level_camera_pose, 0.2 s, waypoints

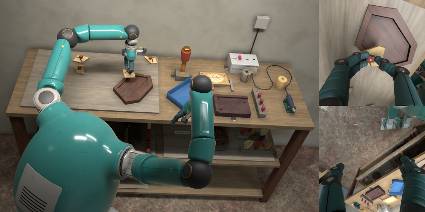R 222 1077 913, 0 100 0, -82 0 57, 126, tips 0 -75 146, 12 74 147, -12 74 147. L -34 1285 1471, -1 100 -1, 24 0 -97, 13, tips 0 15 146, 12 -14 146, -12 -17 147. Base. Camera 2190, 7 72 69, 100 -9 0
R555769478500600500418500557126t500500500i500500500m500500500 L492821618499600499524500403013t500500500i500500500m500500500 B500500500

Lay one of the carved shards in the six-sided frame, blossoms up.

L510824616499600500481500402000t500496498i500502499m500504499
